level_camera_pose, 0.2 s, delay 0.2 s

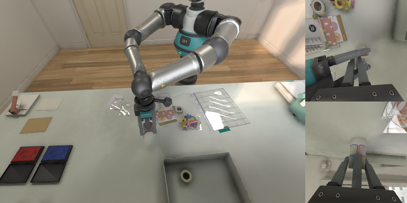R -44 517 287, 9 57 -81, 99 -1 11, 44. L -46 517 317, 0 100 1, 11 1 -99, 8. Camera 584, -4 75 66, 100 5 0
R489629322509557419599499511044 L489629329500600501511501401008

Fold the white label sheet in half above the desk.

R489629322509558419599499511041 L489623329500600500511500401009
